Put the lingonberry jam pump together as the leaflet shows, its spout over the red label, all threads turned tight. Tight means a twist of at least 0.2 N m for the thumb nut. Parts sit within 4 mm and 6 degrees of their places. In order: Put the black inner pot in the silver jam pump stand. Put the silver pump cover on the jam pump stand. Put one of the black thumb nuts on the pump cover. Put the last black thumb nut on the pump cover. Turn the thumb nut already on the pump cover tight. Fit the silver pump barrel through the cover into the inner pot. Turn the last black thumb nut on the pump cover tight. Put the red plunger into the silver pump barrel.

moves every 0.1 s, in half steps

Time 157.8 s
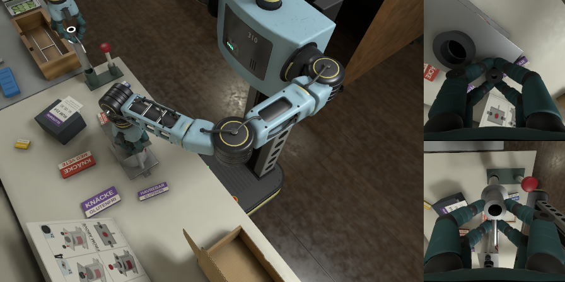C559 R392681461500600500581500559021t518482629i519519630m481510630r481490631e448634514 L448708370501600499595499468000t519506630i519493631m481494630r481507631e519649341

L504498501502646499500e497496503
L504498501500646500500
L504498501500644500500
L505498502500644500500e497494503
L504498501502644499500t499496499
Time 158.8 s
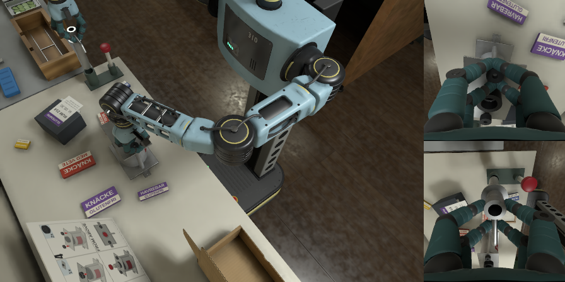C559 R392681461500600500581500559021t518482629i519519630m481510630r481490631e448634514 L448708370501600499426500433000t519503629i519493631m481498628r481508632e519648341

Lt499499500i500508497m500502500r500491496
Lr500490496
Lt499498499i500510496m500504498
Lm500504498r500489495
L502500499501498502500t499500499i500508496m500502499r500491496
L504500499501492502500t499508501i500499498m500493501r500500498
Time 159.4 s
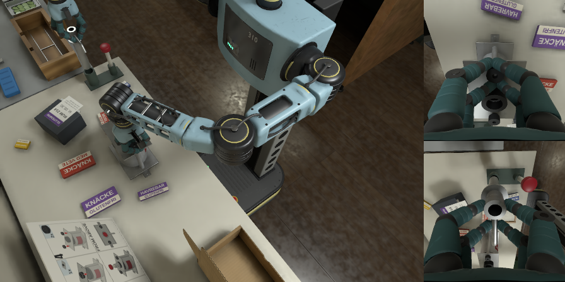C559 R392681461500600500581500559021t518482629i519519630m481510630r481490631e448634514 L448708370501600499420500440000t519503630i519492632m481497629r481509632e519648341

L504498499500468500500t499517501i500489499m500483502r500511499
L504498501500430500500t499519501i500485500m500480502r500514499
L504498501500396500500t500516501i500486501m500481501r500514500
L506498498498378501500t500508500m500490500e499500503
L505500496498370501500t500502500m500496500r500504500
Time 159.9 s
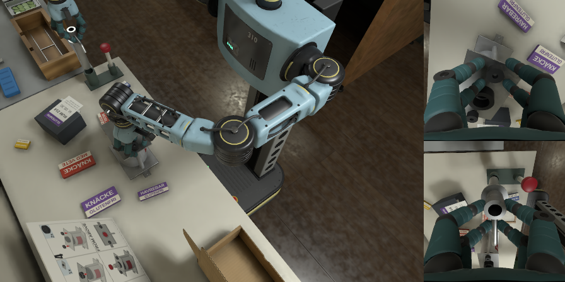C559 R392681461500600500581500559021t518482629i519519630m481510630r481490631e448634514 L449708370501600499458500409030t519524631i519478631m481477631r481522631e519649341

L507500495498368501500
L505500496501368502500
L504500499501366502500e500500500
L502500499500366500500
L503498501500366500500
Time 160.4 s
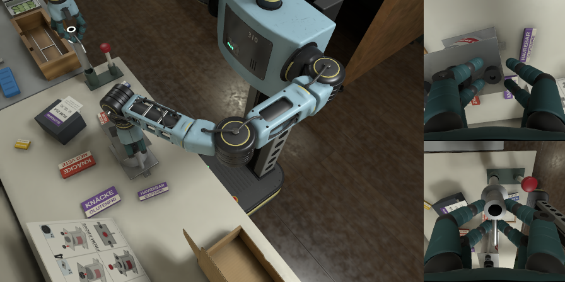C559 R392681461500600500581500559021t518482629i519519630m481510630r481490631e448634514 L449708370501600499548499412031t518524631i519477631m481477631r481524631e520649340

L504498501500368500500
L506498500498368501500
L504498494498390501500e499498503
L500498489500430500500i500499500
L496498484500466500500
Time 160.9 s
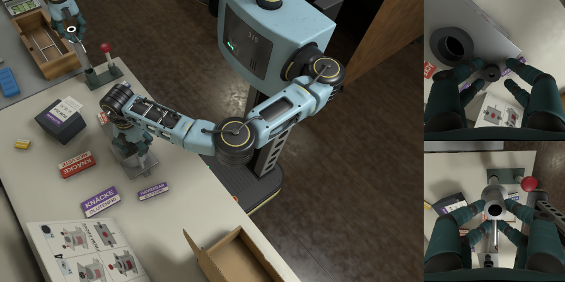C559 R392681461500600500581500559021t518482629i519519630m481510630r481490631e448634514 L449708369501600499597499476030t518524631i519477631m481476631r481524631e520649340

L495498481
L497498480
L500498483
L500498489
L502498495
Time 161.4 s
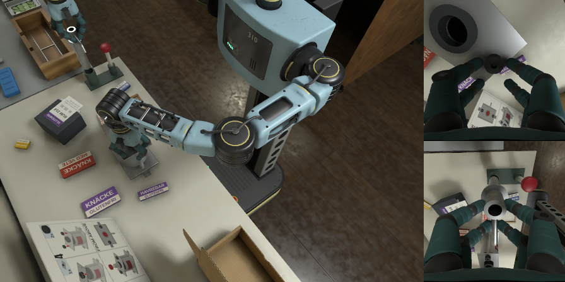C559 R392681461500600500581500559021t518482629i519519630m481510630r481490631e448634514 L448708366501600500598499481031t518524631i519476631m481476631r481524631e520649340

hold
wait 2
L504498499t500496500i500505500m500505500r500495500
hold
Lt500496500i500505500
Lt500496500i500505500m500505500r500495500
